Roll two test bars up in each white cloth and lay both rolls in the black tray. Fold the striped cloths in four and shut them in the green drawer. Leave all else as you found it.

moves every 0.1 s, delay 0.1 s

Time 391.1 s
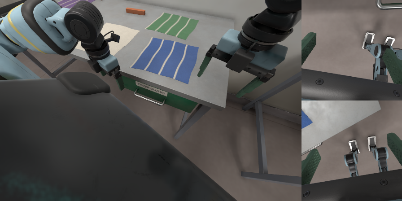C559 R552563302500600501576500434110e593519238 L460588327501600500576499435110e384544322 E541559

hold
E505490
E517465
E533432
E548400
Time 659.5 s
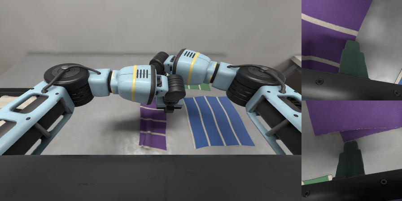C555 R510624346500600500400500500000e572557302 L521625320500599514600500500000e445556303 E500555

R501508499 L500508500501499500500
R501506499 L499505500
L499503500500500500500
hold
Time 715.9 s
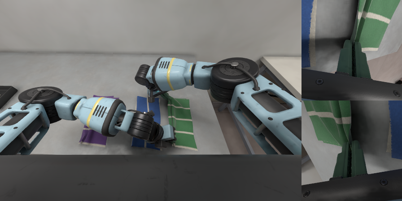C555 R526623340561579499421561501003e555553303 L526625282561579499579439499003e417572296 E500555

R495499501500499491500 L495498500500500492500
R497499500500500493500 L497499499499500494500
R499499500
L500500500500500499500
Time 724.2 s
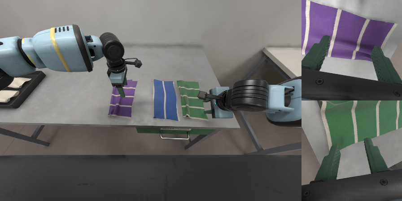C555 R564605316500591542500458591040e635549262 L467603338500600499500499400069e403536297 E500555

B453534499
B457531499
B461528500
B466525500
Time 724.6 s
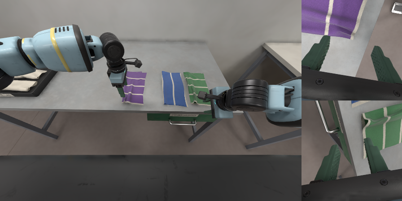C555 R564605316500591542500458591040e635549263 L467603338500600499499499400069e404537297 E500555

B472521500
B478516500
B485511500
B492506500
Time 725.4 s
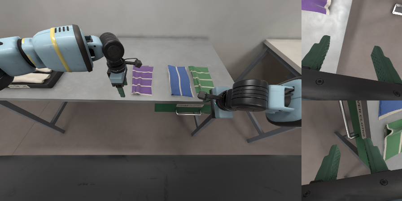C555 R564605316500591542500458591040e635549262 L467603338500600499500499400069e403536297 E500555

hold
hold
hold
R500504500502500500500
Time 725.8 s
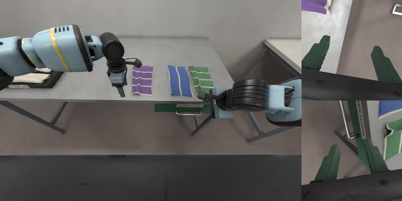C555 R564605316500591542500458591040e635549263 L467603338500600499500499400069e404536297 E500555

R500508500504500500500
R499516501507500500500
R499523502511500500500
R499529502514500500500
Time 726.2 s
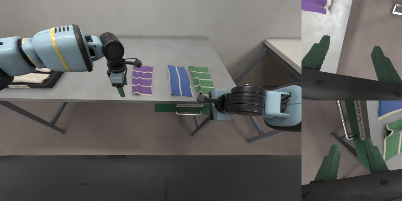C555 R564609316500588547500453588040e635551262 L467603338500600499500499400069e404536297 E500555

R499531501515500500500
R498532501516499500500
R499533502516499500500
R500534504516500500500e494525497
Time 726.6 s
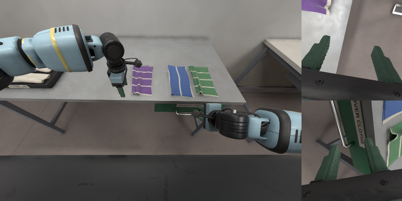C555 R564622317500576565500435576040e635561259 L467603338500600499500499400069e403536297 E500555

R499535506516500500497e491526500
R498536509516500500500e488529501
R499537512515500500500e486529502
R500534513513499500500
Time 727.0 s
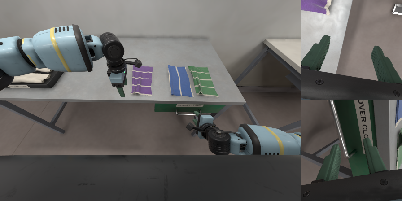C555 R563637320500558581500419558037e631573259 L467603338500600499500499400069e403536297 E500555

R500529513510499500500
R500521510507500500500
R500513506505500500500
hold
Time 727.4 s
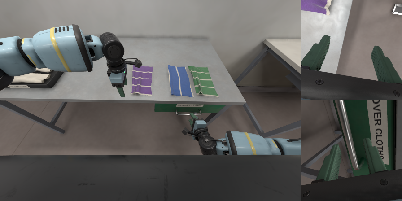C555 R563650325500545589500411545037e625582259 L467603338500600499500499400069e403536297 E500555

hold
R500500500
hold
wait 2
R500501503500500500497
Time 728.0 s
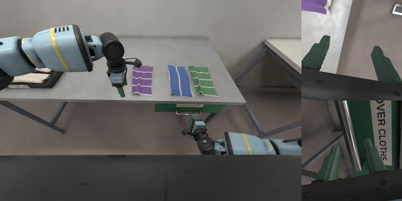C555 R563652325500543590500410543037e624584259 L467603338500600499500499400069e403536297 E500555

R501503506500501500496
R502505511
R502506515500501500500
R502506517501502500500
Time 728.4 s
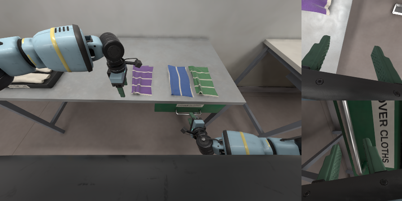C555 R564653329501543590500410543033e623584260 L467603338500600499500499400069e403536297 E500555

R502506515500502500497e492502509
R502505511
R501503508
hold
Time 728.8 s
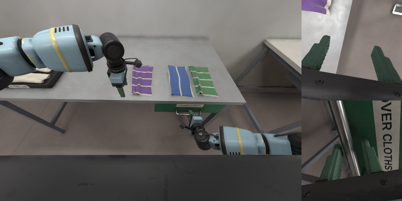C555 R564655335502543590501410543030e621585263 L467603338500600499500499400069e404536297 E500555

hold
R500500500
hold
R500500500501500500470
hold
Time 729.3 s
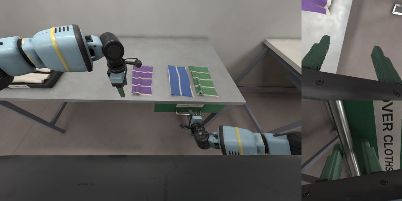C555 R564656335502542591501409542030e620585264 L467603338500600499500499400069e403536297 E500555

R500500500500500500500
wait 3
R500499499
R500499496
R500499492
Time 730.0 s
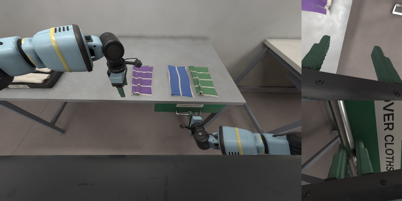C555 R564656335502542591501409542014e620585263 L467603338500600499500499400069e403536297 E500555

R499499487
R499499482
R499499479
R499499477
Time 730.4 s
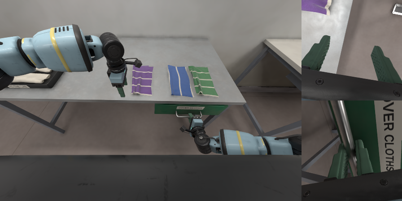C555 R564656329502542591501409542014e621586261 L467603338500600499500499400069e403536297 E500555

R499499475
R499499474
R499499473
R499499474
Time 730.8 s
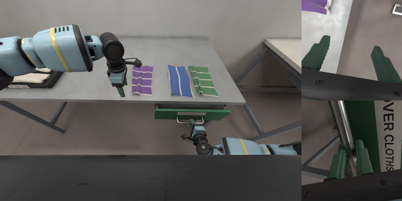C555 R564656319503542591501409542014e623587257 L467603338500600499500499400069e403536297 E500555

R499498474
R499498474
R499498474
R499498474
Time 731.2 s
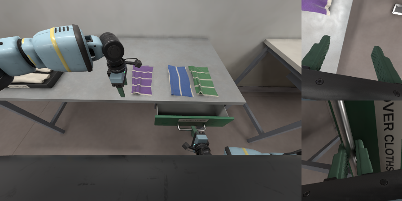C555 R564656308503542591501409542014e625588252 L467603338500600499500499400069e403536297 E500555

R499498474
R499498474
R499498475
R499498476
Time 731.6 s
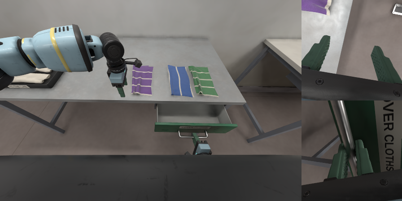C555 R563656297503542591501409542014e626590247 L467603338500600499500499400069e403536297 E500555

R499498479
R499498481
R499498483
R499498485
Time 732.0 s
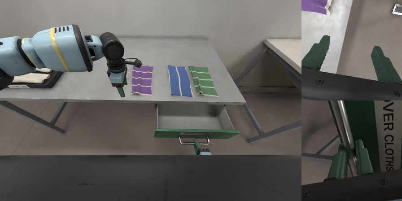C555 R563656289503542591501409542014e626591243 L467603338500600499500499400069e403536297 E500555

R499498488
R499498491
hold
hold
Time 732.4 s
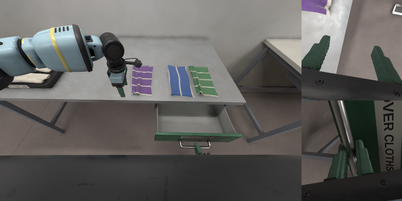C555 R563656285503542591501409542014e627592241 L467603338500600499500499400069e403536297 E500555

hold
R500498498
R499498495
R499498493
R499498492
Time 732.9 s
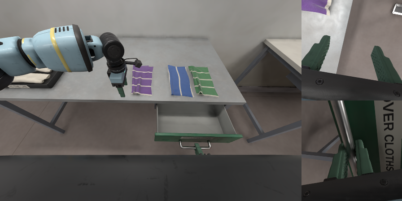C555 R563656284503542591501409542014e627592241 L467603338500600499500499400069e403536297 E500555

R499498493
R499498493
R499498492
R499497492
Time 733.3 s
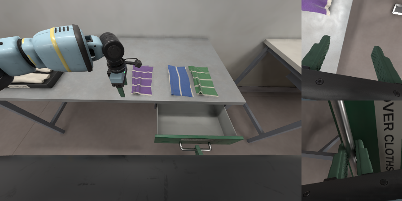C555 R563656282503542591501409542014e627592240 L467603338500600499500499400069e403536297 E500555

R499497493
R499497493
R499497493
R499497493
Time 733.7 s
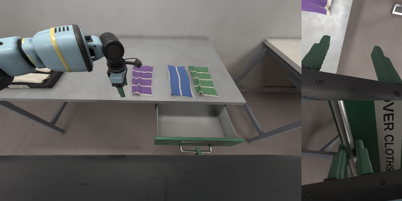C555 R563656279503542591501409542014e627593239 L467603338500600499500499400069e403536297 E500555

R499497493
R499497492
R499497492501500500500
R499497493
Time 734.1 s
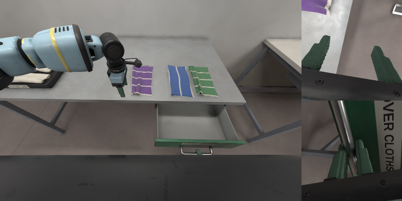C555 R563656276503542591501409542014e627593238 L467603338500600499500499400069e403536297 E500555

R499497493
R499497493
R499497492
R499497493
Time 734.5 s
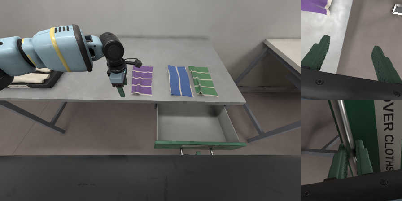C555 R563656274503542591501409542014e627594236 L467603338500600499500499400069e403536297 E500555

R499497493
R499497493
R499497492
R499497492
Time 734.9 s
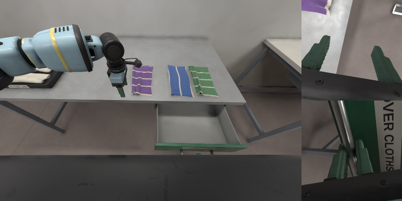C555 R563656272503542591501409542014e626594235 L467603338500600499500499400069e403536297 E500555

R499498493
R499497493
R499498493
R499498493501500500500
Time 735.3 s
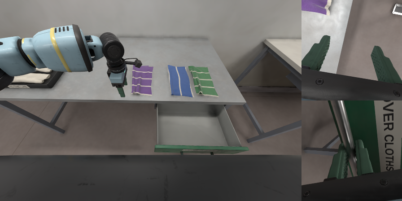C555 R563656269503542591501409542014e626595234 L467603338500600499500499400069e403536297 E500555

R499498492
R499498492
R499498492
R499498493
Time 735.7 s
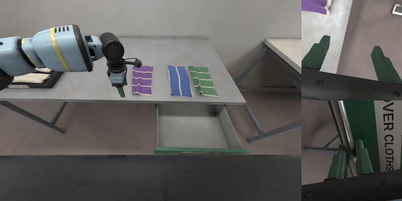C555 R563656267503541591501409541014e626595233 L467603338500600499500499400069e403536297 E500555

R499498493
R499498493
R499498492
R499498492
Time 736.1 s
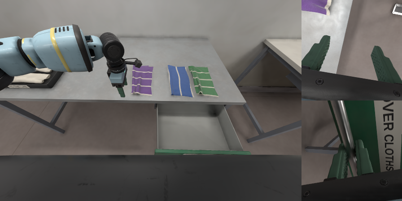C555 R563656264503541591501409541014e626596232 L467603338500600499500499400069e403536297 E500555

R499498492
R499498492
R499498492
R499498492
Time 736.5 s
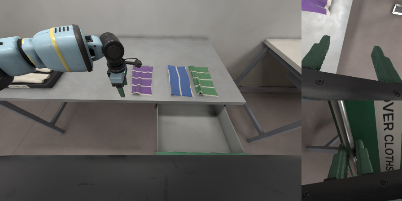C555 R563656262503541591501409541014e626596231 L467603338500600499500499400069e403536297 E500555

R500498492
R500498492
R499498493
R499498493
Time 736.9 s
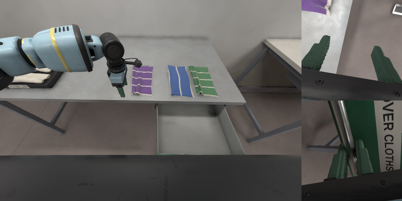C555 R563656259503541591501409541014e626597229 L467603338500600499500499400069e403536297 E500555

R499498492
R500498492
R500498492
R500498492
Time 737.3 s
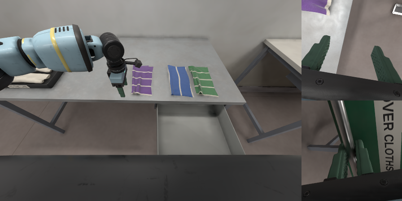C555 R562656257503541591501409541014e625597228 L467603338500600499500499400069e403536297 E500555

R499498492
R499498493
R500498493
R500498492
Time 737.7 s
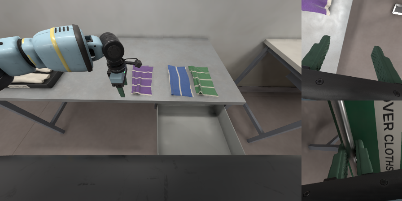C555 R562656254503541591501409541014e625598227 L467603338500600499500499400069e403536297 E500555

R500498492
R499498492501500500500
R499498492
R500498492
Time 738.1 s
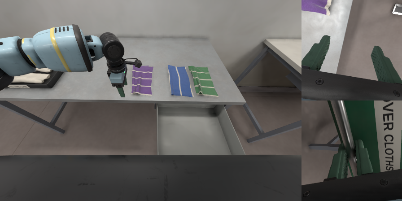C555 R562656252503541591501409541014e625598226 L467603338500600499500499400069e403536297 E500555

R500498492
R500498492
R500498492
R500498492
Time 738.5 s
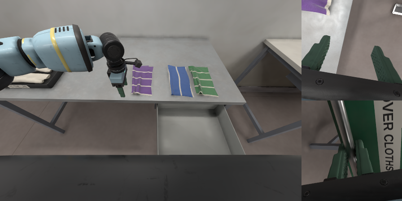C555 R562656249503541591501409541014e624599224 L467603338500600499500499400069e403536297 E500555

R500498494
R500498496
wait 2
R500500500
hold
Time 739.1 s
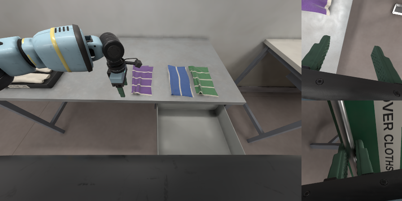C555 R562656248503540591501409540014e624599224 L467603338500600499500499400069e403536297 E500555

hold
hold
R500500500500500500522
hold
hold
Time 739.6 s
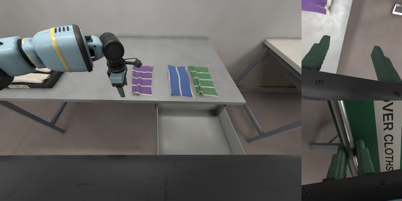C555 R562656248503541591501409540024e624599224 L467603338500600499500499400069e403537297 E500555

hold
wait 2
R500498496
R500495491e503498491
R500493486499499500500e504496485
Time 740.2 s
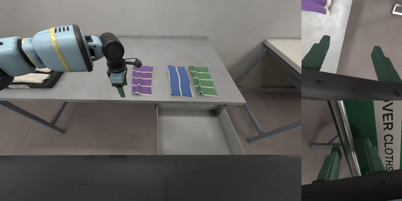C555 R562656247503540591501409540036e624599223 L467603338500600499500499400069e403536297 E500555

R499492484e503496486
R499490483500499501500e503495485
R500486484502498501500e505493484
R500478489505495501500
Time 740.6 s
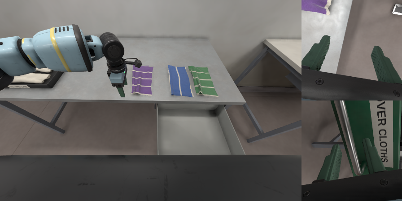C555 R562653241502541591501409541036e626597217 L467603338500600499500499400069e403537297 E500555

R499471495508492501500
R498464500511490502500
R498460503513489503500
R499458504514488503500
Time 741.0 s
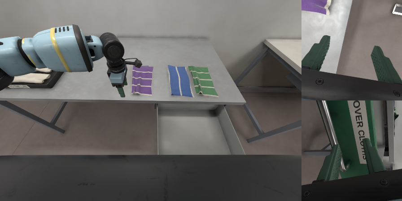C555 R562641238491531595499405531036e630591215 L467603338500600499500499400069e403537297 E500555

R499458504514488502500
R499459505514489502500
R498463506513490503500e512478508
R499478504508494502500
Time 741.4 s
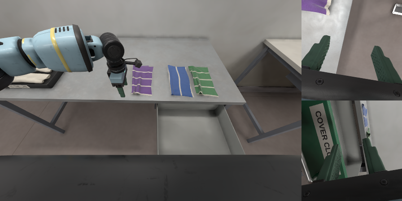C555 R561622239474511596498401511036e637580216 L467603338500600499500499400069e403537297 E500555

R500493501
R500499500
hold
R500499502
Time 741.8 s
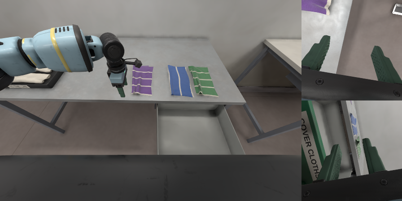C555 R561617240469504595499400504036e639577218 L467603338500600499500499400069e403537297 E500555

R499493513502499500500
R499487527503499500504
R498490539502502500500
R498497547500505500504
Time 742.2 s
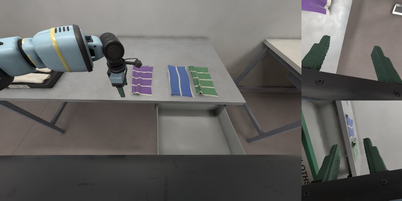C555 R561613248468502595499400502040e640574219 L467603338500600499500499400069e404537297 E500555

R498500550498506500500
R498500550498506500500
R498500550498507499500e496507519
R498499550498507499505
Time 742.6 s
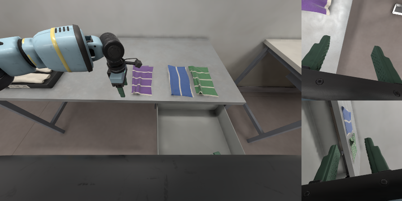C555 R560613270477503597500400503042e640574224 L467603338500600499500499400069e404537297 E500555

R498499551498506500500
R498500550497506500500
R498500549497507499500
R497500549496507499506e490510526
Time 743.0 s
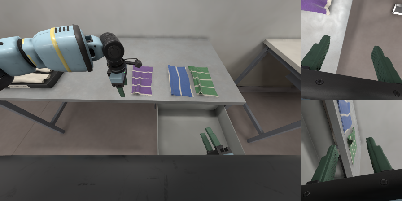C555 R559612292487507599500400507047e638578233 L467603338500600499500499400069e403536297 E500555

R494499547493505499500e490506528
R491497544490504499504e489504528
R488496540486504499500e488503529
R485495538483503500504e486501533
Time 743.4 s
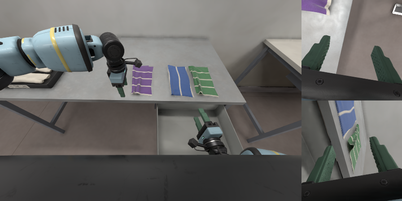C555 R556611312495518598499402518057e633581244 L467603338500600499500499400069e403536297 E500555

R484495536482502500500e483498535 L501501502
R484495536482502499505e481496537 L503501504
R484495536482503499500e479494539 L507501506500500499500
R484495535481503500503 L509503509
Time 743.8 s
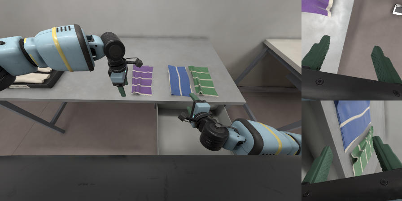C555 R549609329498543590500410543066e626580260 L468603339500600499499499400069e404537297 E500555

R483495533481502500500 L512503512
R484497530482501500500 L514503514500501499500
R484499524482501501500 L514503515
R484500519481501501500 L514504515501500498500
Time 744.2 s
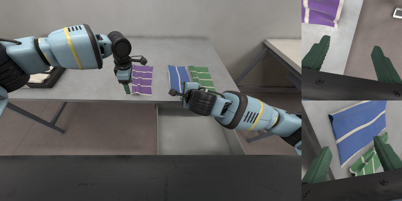C555 R542607343501566575501425566069e616577275 L473605345501600499499499400069e410538300 E500555

R484501516482500502500 L515504515
R485502515482499502500 L515503515
R485502514482499502500 L515503515500501499500
R484501515482499502500 L514504515500501498500
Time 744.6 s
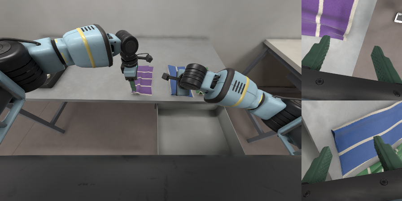C555 R535607350499584554503446584069e606574285 L480606351503600499499499400069e419541302 E500555

R484502514482500502500 L514504515
R484501514483500502500 L514503515501500499500
R485500514483499501500 L515503515501500499500
R485500515483499501500 L514504515501500498500
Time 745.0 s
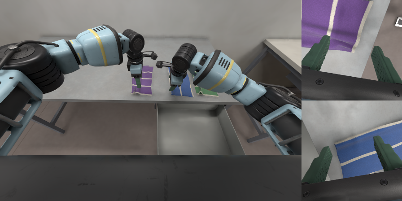C555 R528608356496595529503471596069e593570293 L486608358505600499498500400069e428543304 E500555

R485500514483500502500 L512504513
R486499512485500502500 L510503511
R490499509489500501500 L508501508
R494500506493500500500 L505500504500500499500
